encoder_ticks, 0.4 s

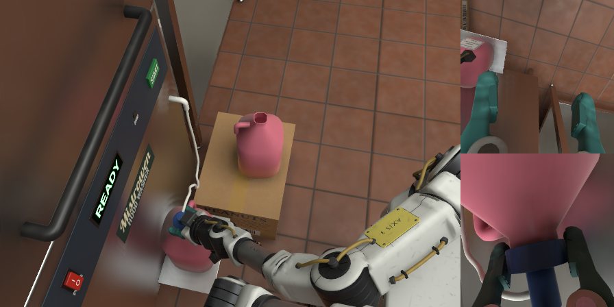R joints -54 91 -49 84 10 -5 73, 599 -122 316, 70 -31 -64, 40 92 0, 51. L joints -17 14 -6 120 2 46 10, 403 107 540, 0 0 -100, 0 100 0, 72. Torso joints 376. Camera 359 184 1329, 14 -45 -88, -98 -22 -4
1433,3087,1493,3009,2162,1993,2877,51,1853,2213,1983,3412,2070,2568,2165,72,376

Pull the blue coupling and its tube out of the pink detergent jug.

1453,2925,1523,3136,2054,1904,2798,41,1853,2213,1983,3412,2070,2568,2165,72,376
